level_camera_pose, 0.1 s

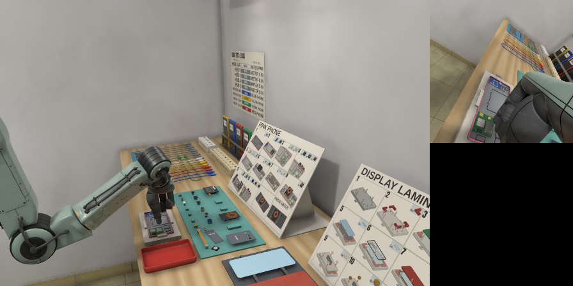R -203 552 997, 2 100 -2, -9 3 100, 0, tips 28 52 97, 23 56 148, 8 53 89, -13 48 80. Camera 603, -2 29 96, 100 5 0
R449638499502600498491503600000t500500500i500500500m500500500r500500500

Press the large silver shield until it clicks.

R452638502502600501506499600000t500501499i500502500
